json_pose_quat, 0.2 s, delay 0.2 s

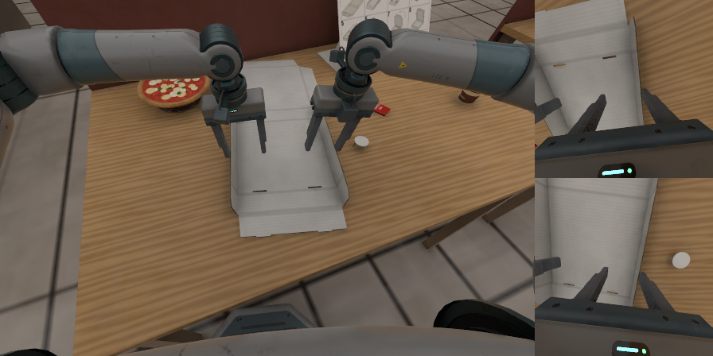R 553 -198 72, 4 10 -99, -1 -99 -10, 73. L 559 9 71, 4 -9 -100, 1 100 -9, 84. Base. Head -6 54. Camera 129 -7 546, 57 -6 -82, -10 -100 0
{"right": {"position": [0.553, -0.198, 0.072], "rotation": [0.052, -0.998, 0.005, -0.020], "gripper": 0.073}, "left": {"position": [0.559, 0.009, 0.071], "rotation": [0.020, 0.003, 0.999, -0.044], "gripper": 0.084}, "base": [0.000, 0.000, 0.000], "head": [-0.098, 0.951]}

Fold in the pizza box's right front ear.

{"right": {"position": [0.469, -0.250, 0.086], "rotation": [0.110, -0.994, 0.004, -0.001], "gripper": 0.045}, "left": {"position": [0.531, -0.045, 0.046], "rotation": [-0.001, 0.003, 1.000, 0.002]}}
